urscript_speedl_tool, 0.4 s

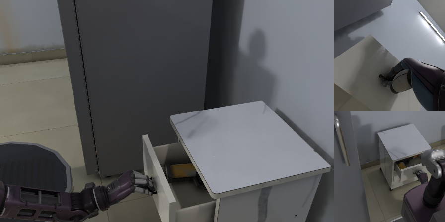R -42 655 638, 86 43 27, 41 -90 12, 0, tips 13 35 103, 18 41 105, 4 39 103, -10 44 102, -24 40 92. Camera 708, 0 55 84, 100 -1 0

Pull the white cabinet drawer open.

speedl(in_tool([0.000, -0.074, -0.161, 0.00, 0.00, 0.00]), a=5)
rq_move(255)
set_thumb([0.000, 0.000, 0.000])
set_index([0.000, 0.000, 0.000])
set_middle([0.000, 0.000, 0.000])
set_ring([0.000, 0.003, 0.002])
set_little([0.000, 0.000, 0.000])
